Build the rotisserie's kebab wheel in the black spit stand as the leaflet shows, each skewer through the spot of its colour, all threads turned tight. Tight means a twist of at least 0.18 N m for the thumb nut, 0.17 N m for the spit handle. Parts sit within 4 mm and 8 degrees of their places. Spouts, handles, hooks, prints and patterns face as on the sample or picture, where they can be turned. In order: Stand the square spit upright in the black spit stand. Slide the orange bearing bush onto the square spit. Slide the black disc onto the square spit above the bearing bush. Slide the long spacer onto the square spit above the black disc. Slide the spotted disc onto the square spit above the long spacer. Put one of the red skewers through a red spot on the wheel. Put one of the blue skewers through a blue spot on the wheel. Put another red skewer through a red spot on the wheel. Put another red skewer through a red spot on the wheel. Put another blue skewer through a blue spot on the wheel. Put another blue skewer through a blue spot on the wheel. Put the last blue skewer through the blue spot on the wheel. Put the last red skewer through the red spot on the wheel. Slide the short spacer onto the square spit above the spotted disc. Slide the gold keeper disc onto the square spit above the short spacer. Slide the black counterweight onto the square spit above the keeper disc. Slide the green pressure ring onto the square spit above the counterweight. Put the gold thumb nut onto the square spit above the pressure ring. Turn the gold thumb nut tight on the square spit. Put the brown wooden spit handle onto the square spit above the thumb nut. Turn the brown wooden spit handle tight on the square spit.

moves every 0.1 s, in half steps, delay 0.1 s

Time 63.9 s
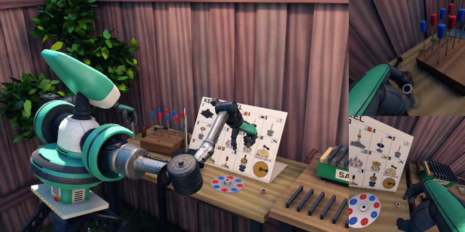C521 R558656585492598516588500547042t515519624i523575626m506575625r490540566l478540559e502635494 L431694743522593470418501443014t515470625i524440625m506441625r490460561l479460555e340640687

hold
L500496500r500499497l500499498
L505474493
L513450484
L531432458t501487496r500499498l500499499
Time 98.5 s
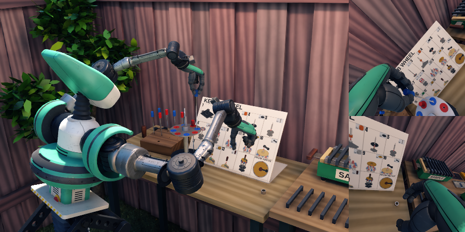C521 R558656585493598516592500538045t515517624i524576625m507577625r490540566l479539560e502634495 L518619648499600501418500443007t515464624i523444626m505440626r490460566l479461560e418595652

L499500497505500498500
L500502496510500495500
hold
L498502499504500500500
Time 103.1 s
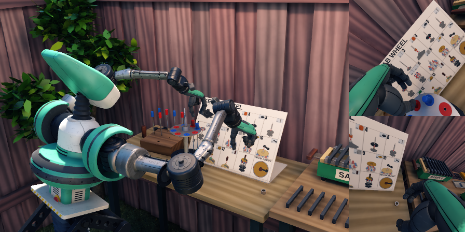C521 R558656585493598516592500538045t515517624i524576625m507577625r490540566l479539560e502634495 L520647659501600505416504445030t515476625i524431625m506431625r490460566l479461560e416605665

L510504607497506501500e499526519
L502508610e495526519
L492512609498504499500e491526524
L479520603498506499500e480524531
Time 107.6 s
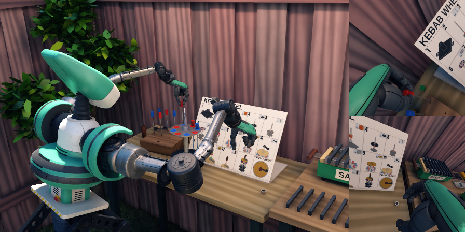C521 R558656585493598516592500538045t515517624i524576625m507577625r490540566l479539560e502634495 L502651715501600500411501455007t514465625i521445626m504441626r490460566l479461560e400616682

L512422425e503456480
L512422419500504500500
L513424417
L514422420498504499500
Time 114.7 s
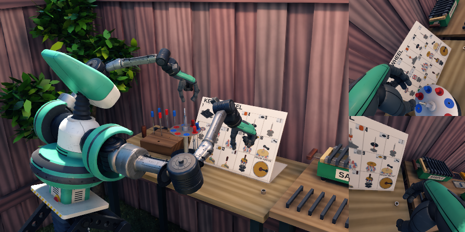C521 R558656585493598516592500538045t515517624i524576625m507577625r490540566l479539560e502634495 L507625653499600501406499466029t515476624i524431625m506431626r490460566l479461560e404596668

L449522598e440522556
L450544596e438532555
L451554593e443534549
L452556591e443536542
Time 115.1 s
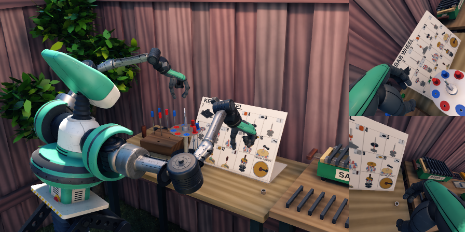C521 R558656585493598516592500538045t515517624i524576625m507577625r490540566l479539560e502634495 L496633673500600501406500466029t515476624i524431625m506431626r490460566l479461560e391602679

L452554591e442538538
L451554593e447538533
L451552593e444538528
L451556593e450538524
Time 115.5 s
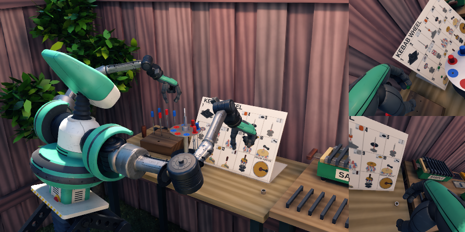C521 R558656585493598516592500538045t515517624i524576625m507577625r490540566l479539560e502634495 L486644692500600500406500467029t515476624i524431625m506431626r490460566l479461560e380610686

L452554591e453540521
L452552591e456534515
L452554591501500498500
L454554585
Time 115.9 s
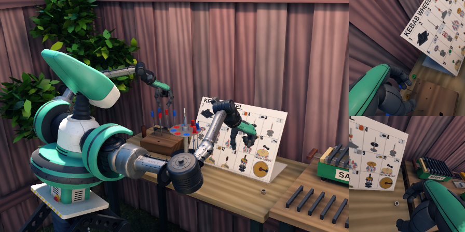C521 R558656585493598516592500538045t515517624i524576625m507577625r490540566l479539560e502634495 L477656711500600500406500467029t515476624i524431625m506431626r490460566l479461560e371618690

L465546562
L481540533
L493524512
hold
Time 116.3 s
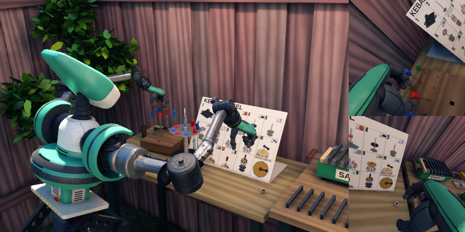C521 R558656585494598516592500538045t515517624i524576625m507577625r490540566l479539560e502634495 L472664720501600500406501467029t515476624i524431625m506431626r490460566l479461560e367622691

hold
hold
L500514500t500497500i500502500m500503500
L500528500t500495500i500504500m500505500
L500534500m500505500
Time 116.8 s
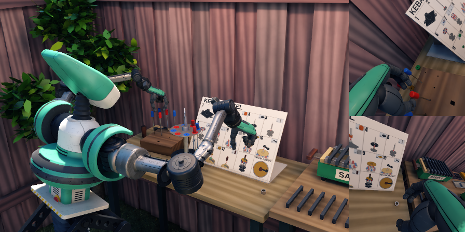C521 R558656585493598516592500538045t515517624i524576625m507577625r490540566l479539560e502634495 L472666720500600501406501467027t515474624i524432625m506433626r490460566l479461560e367623691

L500528500t500496500i500504500m500506500
L498518499t500496500i500504500m500506500
Lt500496500i500504500m500506499
Lt500496500i500504500m500506499
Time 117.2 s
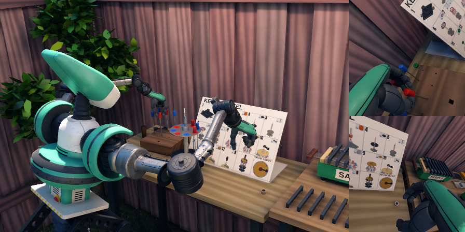C521 R558656585493598516592500538045t515517624i524576625m507577625r490540566l479539560e502634495 L472671720501600501406501467015t515469624i524437625m506440626r490460566l479461560e367625692

Lt500496500i500504500m500505500
Lt500501500i500504500m500499500
Li500504501m500499500
Lt501493499i498502500m499506497
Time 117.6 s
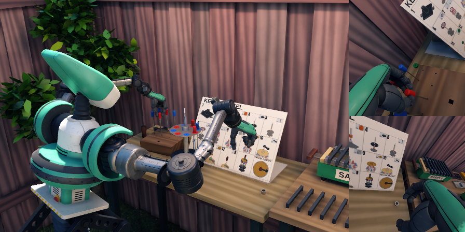C521 R558656585493598516592500538045t515517624i524576625m507577625r490540566l479539560e502634495 L472671720501600501406501467011t515468625i524442625m506442626r490460566l479461560e367625692

Lt500493499i498504499m499505498
Lt499493499i498506498m499505498
Lt499491498m499505498
Lt499490498i498506498
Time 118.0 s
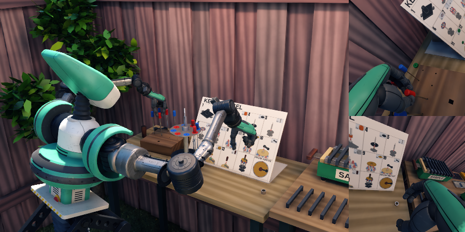C521 R558656585493598516592500538045t515517624i524576625m507577625r490540566l479539560e502634495 L472671720501600501406501467009t514467625i522444626m505444625r490460566l479461560e367625692

hold
Lm500506497
hold
hold
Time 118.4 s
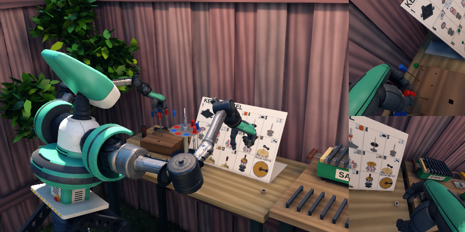C521 R558656585493598516592500538045t515517624i524576625m507577625r490540566l479539560e502634495 L472671720501600501406501467008t513467625i521444626m504444625r490460566l479461560e367625692

hold
L500476500e503482497
L500452500e501478496
L501430498e504474495
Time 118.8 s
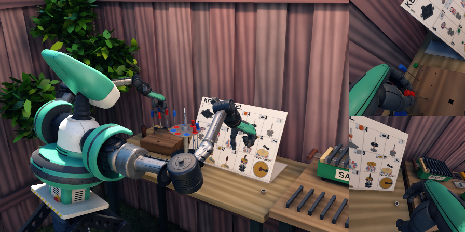C521 R558655585493598516592500538045t515517624i524576625m507577625r490540566l479539560e502634495 L472668720501600500406501467008t513467625i521444626m504444625r490460566l479461560e367622691

L500432496
L509422482
L513436460
L521438435
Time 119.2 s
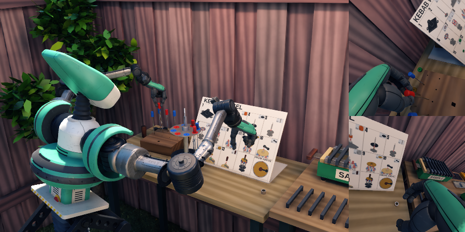C521 R558656585493598516592500538045t515517624i524576625m507577625r490540566l479539560e502634495 L473654718501600501406501467008t513467625i521444626m504445625r490460566l479461560e369618690

L527440420499500502500
L531440413e523462485
L531442413e528458483
L530444411e529460481
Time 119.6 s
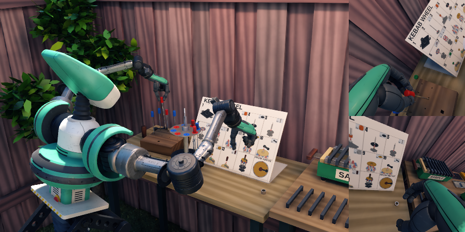C521 R558656585493598516592500538045t515517624i524576625m507577625r490540566l479539560e502634495 L478641702500600501406500467008t513467625i521444626m504445625r490460566l479461560e374610687

L530446411e536462480
L530448411e539462477
L531448409
L532452407499500502500
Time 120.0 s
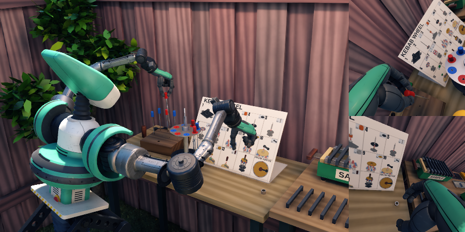C521 R558656585493598516592500538045t515517624i524576625m507577625r490540566l479539560e502634495 L485630683500600501406500466008t513467625i521444626m504445625r490460566l479461560e381602683

L532454407
L532454407
L529460413e541464460
L522476433
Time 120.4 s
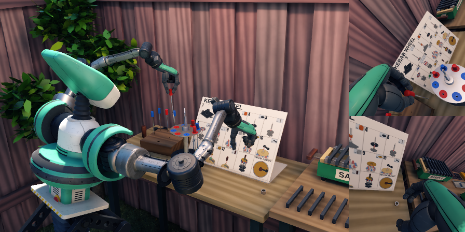C521 R558656585493598516592500538045t515517624i524576625m507577625r490540566l479539560e502634495 L491621664499600500406499466008t513467625i521444626m504445625r490460566l479461560e391595675

L514494458
L507502481
hold
hold
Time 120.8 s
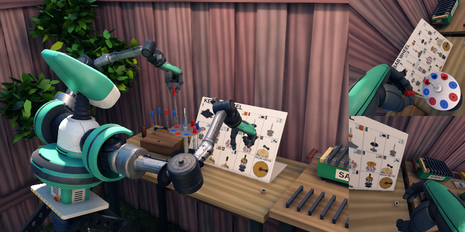C521 R558656585493598516592500538045t515517624i524576625m507577625r490540566l479539560e502634495 L494619656499600501406499466008t513467625i521444626m504445625r490460566l479461560e393594673

hold
L498498499
hold
hold
L502500501497500503500
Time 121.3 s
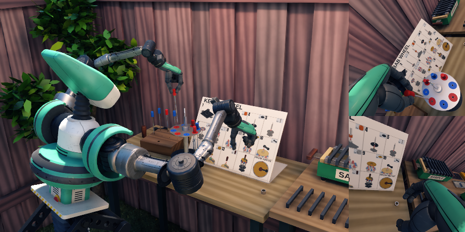C521 R558656585493598516592500538045t515517624i524576625m507577625r490540566l479539560e502634495 L494619656499600500406499466008t513467625i521444626m504445625r490460566l479461560e393594673

L504500501493500508500
L504502501493500508500
L504500501493500506500
L502500501496500505500
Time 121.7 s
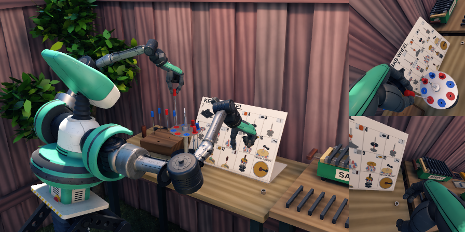C521 R558656585493598516592500538045t515517624i524576625m507577625r490540566l479539560e502634495 L495620656494600496406493466008t513467625i521444626m504445625r490460566l479461560e396595672

L500504500
L498510499
L498514499
L500510500
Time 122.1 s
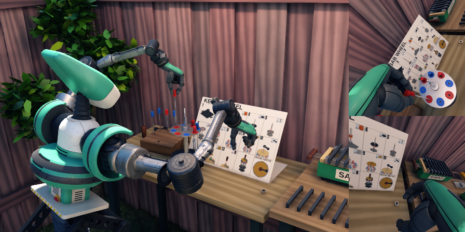C521 R558656585493598516592500538045t515517624i524576625m507577625r490540566l479539560e502634495 L495621656493600495406491466008t513467625i521444626m504445625r490460566l479461560e396595673

L500504500
hold
hold
L498522499
L498546499
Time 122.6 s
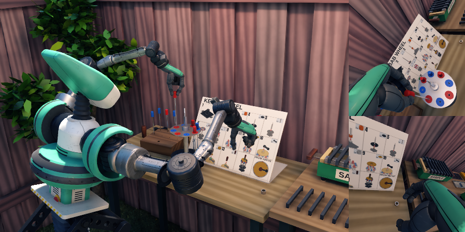C521 R558656585493598516592500538045t515517624i524576625m507577625r490540566l479539560e502634495 L495622656493600495406492466008t513467625i521444626m504445625r490460566l479461560e396596673

L499572502e491518518
L501586503e491520518
L500592500e492526521
L498588499e495524518
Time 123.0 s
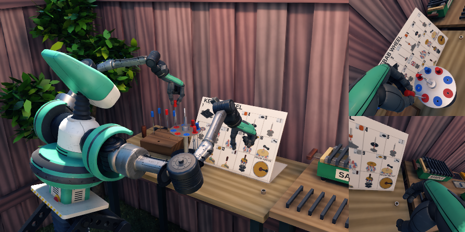C521 R558656585493598516592500538045t515517624i524576625m507577625r490540566l479539560e502634495 L495638657493600495406491467008t513467625i521444626m504445625r490460566l479461560e395601677

L498570499501500498500e497520514
L500550500
L500528500
L500516500
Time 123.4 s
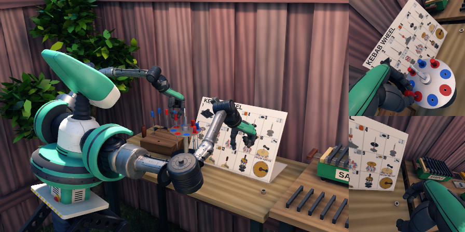C521 R558656585493598516592500538045t515517624i524576625m507577625r490540566l479539560e502634495 L495651656493600495406492467008t513467625i521444626m504445625r490460566l479461560e394604680

L498514499
L498516499
L500512500
hold
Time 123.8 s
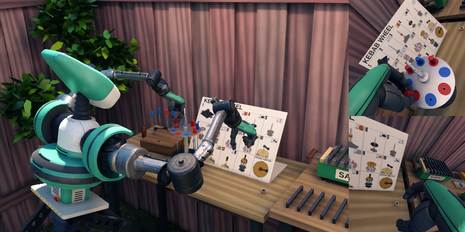C521 R558656585493598516592500538045t515517624i524576625m507577625r490540566l479539560e502634495 L494655656493600495406492467008t513467625i521444626m504445625r490460566l479461560e394605680

L500498500
hold
hold
hold
L500516500
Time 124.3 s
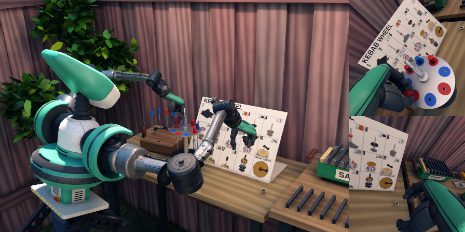C521 R558656585493598516592500538045t515517624i524576625m507577625r490540566l479539560e502634495 L495655656493600495406492467008t513467625i521444626m504445625r490460566l479461560e394605680

L500528500
L500524500
hold
L498500499
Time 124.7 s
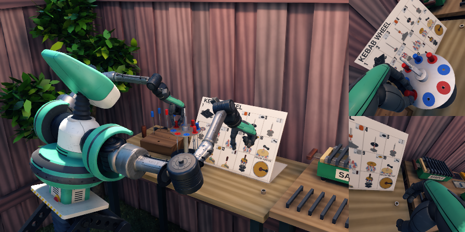C521 R558656585493598516592500538045t515517624i524576625m507577625r490540566l479539560e502634495 L495659657493600495406492467008t513467625i520444626m504445625r490460566l479461560e395607681

hold
hold
Lt500491498i500504499m501503499
L500498500t500496499i500502499m500501499
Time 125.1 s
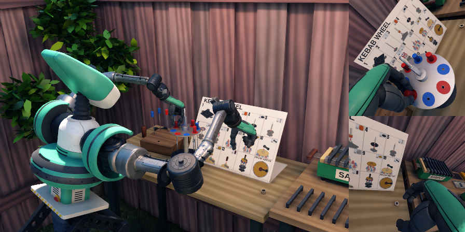C521 R558656585493598516592500538045t515517624i524576625m507577625r490540566l479539560e502634495 L495659656493600495406492467008t513467625i521444626m504445625r490460566l479461560e394607681

Lt500501500i499500500m499500500
L500494500i500499500m500499500
L500478500t500502500i500498500m500499500
L499456502t500502500i500498500m500498500
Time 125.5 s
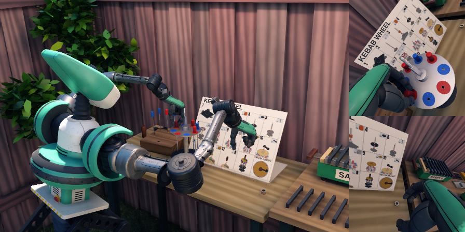C521 R558656585493598516592500538045t515517624i524576625m507577625r490540566l479539560e502634495 L495658657493600495406492467011t513469626i520442626m503443625r490460566l479461560e394606681

L498444510t500504500i499496500m499496500e495480492
L497446525t501507499i501491500m501490500e494482493
L496468554503496499500i502491500m502490500e483496504
L495492584i503493500e479514515
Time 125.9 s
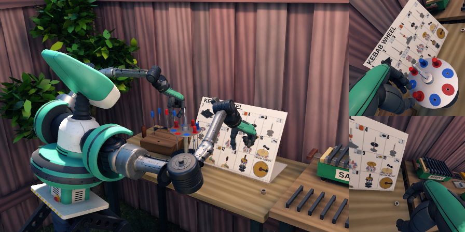C521 R558655585493598516592500538045t515517624i524576625m507577625r490540566l479539560e502634495 L494648660493600495406492466023t514474625i521436626m503436625r490460566l479461560e392604680

L493512602501494496500t501501500m502497501e479522520
L493520607501494496500e477526521
L492524604503494497500t501499500m501499500e480526518
L493524602503494497500i501500500e483524515
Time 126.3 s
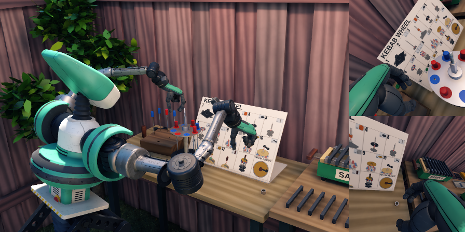C521 R558656585493598516592500538045t515517624i524576625m507577625r490540566l479539560e502634495 L493650681496600496408495462030t515476625i523431626m506431626r490460566l479461560e388609684

L493526602503494497500
L494524603503494497500
L493526602503494497500
L493524602503494497500
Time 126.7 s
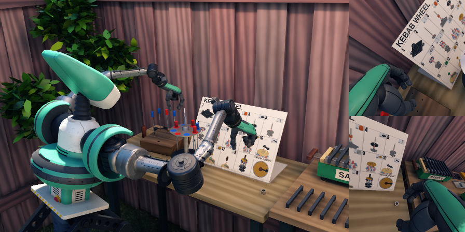C521 R558656585494598516592500538045t515517624i524576625m507577625r490540566l479539560e502634495 L492655702498600498409497459030t515475625i524431626m506431625r490460566l479461560e387615687

L493524600503494497500e505522504
L494524592503494497500e510520502
L496526565503496497500e510516502
L497530535
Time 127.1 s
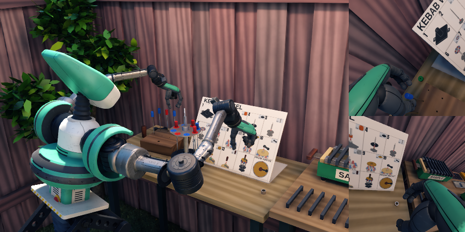C521 R558656585493598516592500538045t515517624i524576625m507577625r490540566l479539560e502634495 L491660722500600499411499455030t515475625i524431626m506431625r490460566l479461560e389619688

L499518513
L499508504
hold
hold
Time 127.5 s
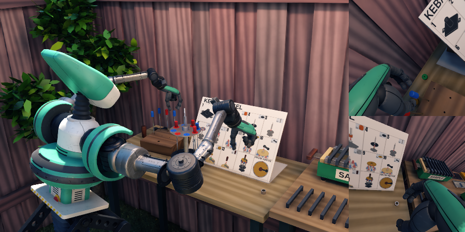C521 R558656585493598516592500538045t515517624i524576625m507577625r490540566l479539560e502634495 L491664725500600500411500455030t515475625i524431626m506431625r490460566l479461560e389620688

hold
hold
L500514500t500494500i500507500m500505500
L500528500
L500536500t500494499i500507499m500505500
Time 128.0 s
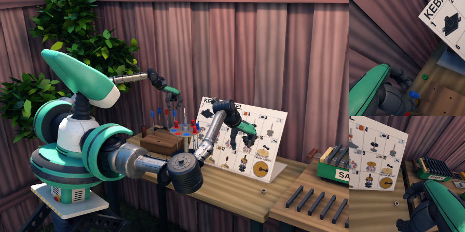C521 R558656585493598516592500538045t515517624i524576625m507577625r490540566l479539560e502634495 L491666725500600500411500455021t515471625i524436626m506434625r490460566l479461560e389621688

L500530500t500495499i500507499m500505500
L498518499t500496500i500506500m500505500
Lm500505500
Lt500497500i500505500m500505500
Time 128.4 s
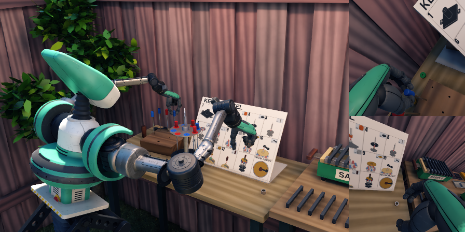C521 R558656585493598516592500538045t515517624i524576625m507577625r490540566l479539560e502634495 L491671725500600500411500455011t515467624i524443626m506440625r490460566l479461560e389623689

L501500498t500501500i500506500m501500500
Lt500499500m500501500
Lt500493498i499502498m500503498r500500499l500500499
Lt501488497i498502498m499505498r500500497l500500497
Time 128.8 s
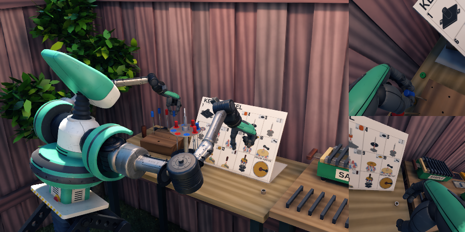C521 R558656585493598516592500538045t515517624i524576625m507577625r490540566l479539560e502634495 L491671725500600500411500455008t515467625i524447626m506441625r490460566l479461560e389623689

Ll501500497
Li499503499m500505498r500500497
Li499504499m500506498r500500497l501499497
Lr500500497
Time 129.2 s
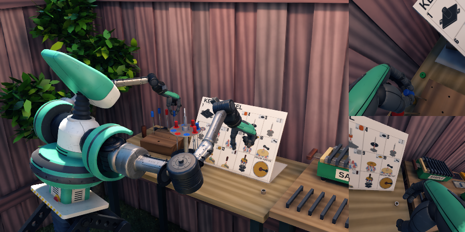C521 R558656585493598516592500538045t515517624i524576625m507577625r490540566l479539560e502634495 L491671725500600500411500455007t515465624i524445625m506441625r490460562l479461556e389623689

hold
L500500500t499493499i498503499m499501500r500500498l500500499
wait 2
Lt501493498
Li499505498
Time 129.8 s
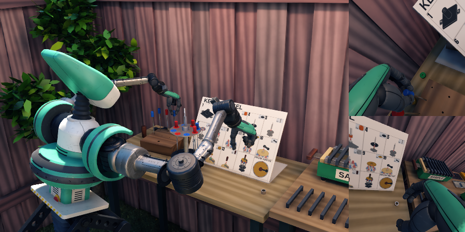C521 R558656585493598516592500538045t515517624i524576625m507577625r490540566l479539560e502634495 L491671725500600500411500455007t514465625i522445626m505440626r490460560l479460554e389623688

Lt501493499
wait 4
L500474500
L500448500
L503424499
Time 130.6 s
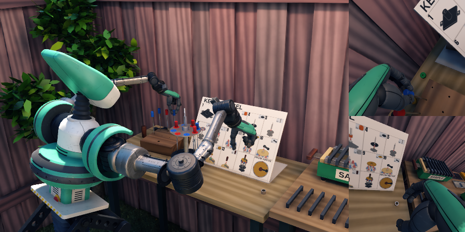C521 R558656585493598516592500538045t515517624i524576625m507577625r490540566l479539560e502634495 L491666725500600500411500455007t514464626i522445626m505440626r490460560l479460554e389622688

L501420492e506468490
L506422468500496500500e502460490
L512428442500492500500e498456484
L517430418500490500500
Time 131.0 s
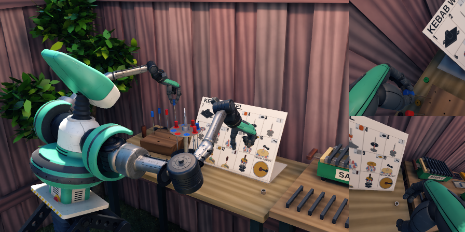C521 R558655585494598516592500538045t515517624i524576625m507577625r490540566l479539560e502634495 L492650719501600500412501452007t514465626i522445626m505440626r490460560l479460554e390614686

L518434408500488500500
L519434402498488499500
L519436400498488499500
L519438400498490499500e521454467
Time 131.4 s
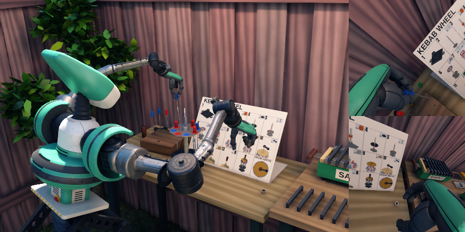C521 R558656585493598516592500538045t515517624i524576625m507577625r490540566l479539560e502634495 L496637700501600500417501445007t514465626i522445626m505440626r490460560l479460554e392606681

L520442398498490499500e525452463
L518446398497488501500
L519446396499488502500
L519450396500488500500
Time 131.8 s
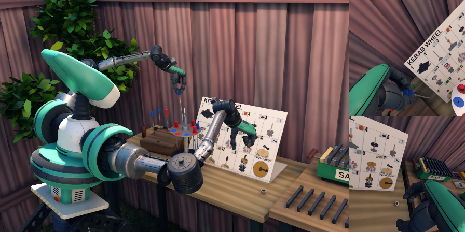C521 R558656585493598516592500538045t515517624i524576625m507577625r490540566l479539560e502634495 L500626678501600499422500438007t514465626i522445626m505440626r490460560l479460554e397596673

L519454400498490499500e535466449
L515470422498492499500e529474458
L509488450499494502500e517486472
L505498476
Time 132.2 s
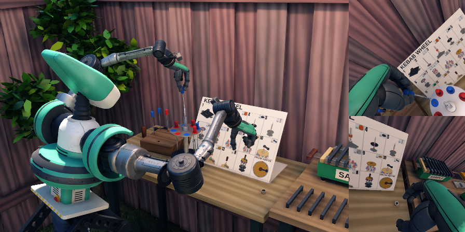C521 R558656585493598516592500538045t515517624i524576625m507577625r490540566l479539560e502634495 L503619662501600499426500433007t514465626i522445626m505440626r490460560l479460554e403591665

L500500494
hold
hold
hold
